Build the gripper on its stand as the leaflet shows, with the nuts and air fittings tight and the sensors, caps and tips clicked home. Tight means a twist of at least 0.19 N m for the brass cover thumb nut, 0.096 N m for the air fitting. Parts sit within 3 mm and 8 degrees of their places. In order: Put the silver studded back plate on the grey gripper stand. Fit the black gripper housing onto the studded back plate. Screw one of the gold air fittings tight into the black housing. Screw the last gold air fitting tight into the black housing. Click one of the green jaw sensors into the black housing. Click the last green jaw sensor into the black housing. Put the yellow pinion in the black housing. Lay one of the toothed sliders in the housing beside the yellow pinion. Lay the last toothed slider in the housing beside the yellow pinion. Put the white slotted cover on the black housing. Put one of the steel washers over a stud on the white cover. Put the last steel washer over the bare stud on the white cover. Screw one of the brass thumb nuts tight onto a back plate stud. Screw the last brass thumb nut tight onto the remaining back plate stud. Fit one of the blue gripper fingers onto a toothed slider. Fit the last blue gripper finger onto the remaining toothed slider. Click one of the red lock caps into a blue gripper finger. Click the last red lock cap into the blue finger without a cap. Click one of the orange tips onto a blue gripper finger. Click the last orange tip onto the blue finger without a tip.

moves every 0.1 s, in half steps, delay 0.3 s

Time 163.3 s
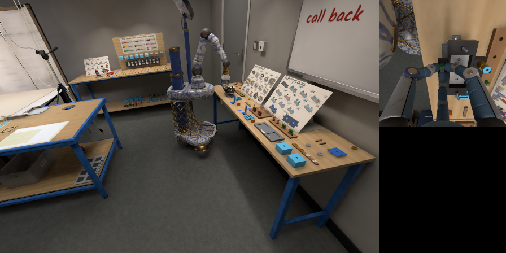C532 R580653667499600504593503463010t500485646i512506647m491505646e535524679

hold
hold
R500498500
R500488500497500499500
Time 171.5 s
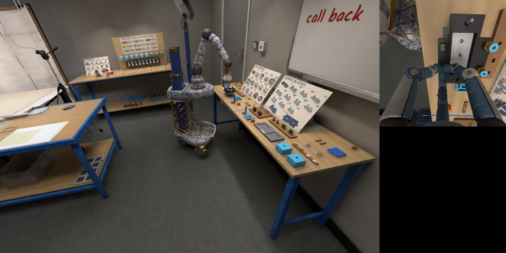C532 R582652656497600505594505466005t500488646i509505646m492504646e538525676

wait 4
R500502500
Rt500507497i493495496m506496497
R500502500t500502499i498498499m502499499
Rt500499500i501500500m499500500
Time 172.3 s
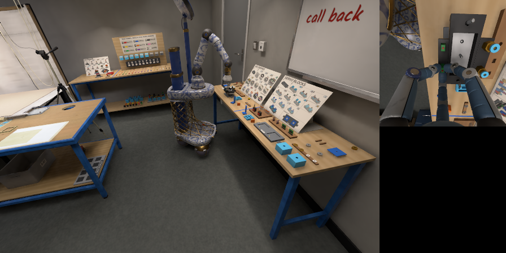C532 R581652656497600505594505466005t500488646i509505646m492504646e538525676

Rt500499500i501501500m499501500
Rt500498500i501501500m498501500
Rt500498500i502501500m498501500
Rt500495500i504502500m495503500
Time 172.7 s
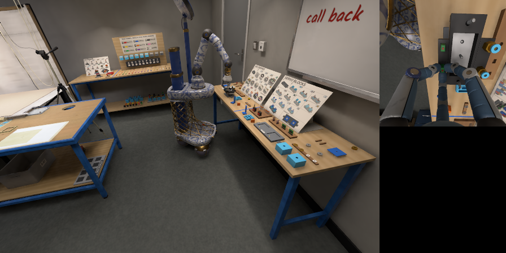C532 R581653656497600505594505466008t500487646i510506647m491505646e538525676

Rt500497500
Rt500498500i503502500
hold
Rm499501500
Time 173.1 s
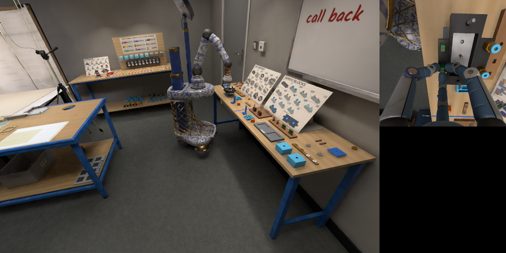C532 R581653656497600505594505466013t500484647i513507647m488506646e538525676

hold
R500498500499500498500
R500488500496500498500
R498478504493500497500
R495478515493500497500
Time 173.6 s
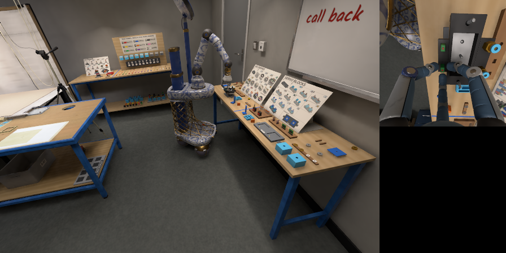C532 R582653656497600505594505466020t500482647i515509647m485509646e538525676

R496486524495500496500
R496498521
R496506512
R499508506
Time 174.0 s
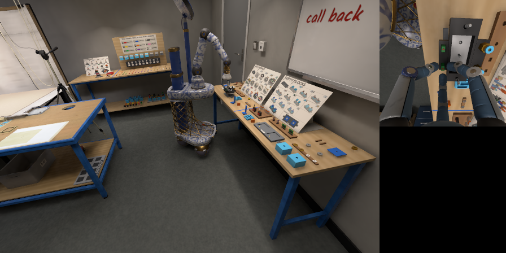C532 R581649658500600501594501466020t500482647i515509647m485509646e533524677

R499508503
R500506500
Rm499501501
hold
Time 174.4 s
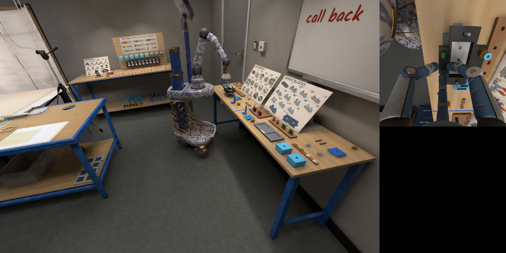C532 R581650661500600500594500466020t500482647i515509647m485509646e532523678

hold
hold
R500484500m498501502
R507464496501498502500t500497500i503501500m495503502
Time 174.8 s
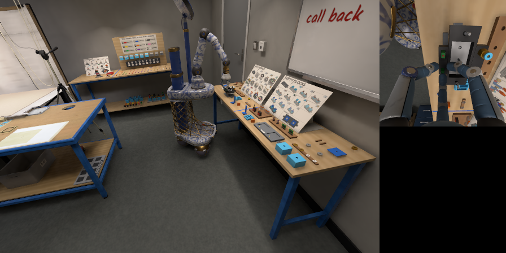C532 R581650661500600500594500466019t500482647i515509647m485508646e532523678

R530456479500492500500t500492500i506504500m493504500
R556464461500484500500t500493500m495503500
R580486446500478500500m497502499
R597508433500476500500i502501500
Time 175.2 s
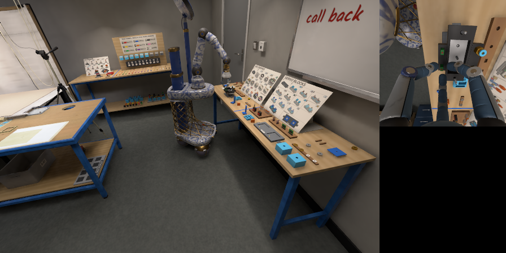C532 R582645660500600500595500468024t500481647i517509647m482510647e529523678

R604518429499474498500
R604520429499472498500
R603520427499472498500e591558468
R602526428499474498500
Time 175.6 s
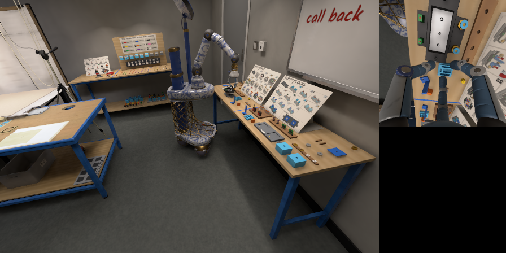C532 R600643647499600501599501483034t500475647i521513647m478513646e542527676

R591540437498474497500
R574554448500476496500
R548550468500482496500
R526538484498488497500
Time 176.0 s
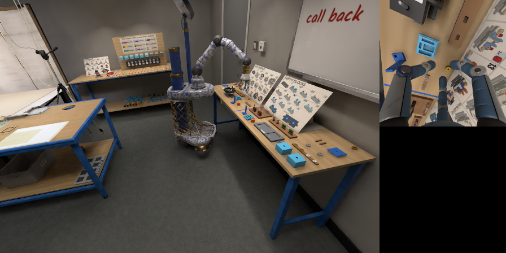C532 R622649631498600501600502504035t500475647i522513647m478513646e562540668

R510520494
hold
hold
hold
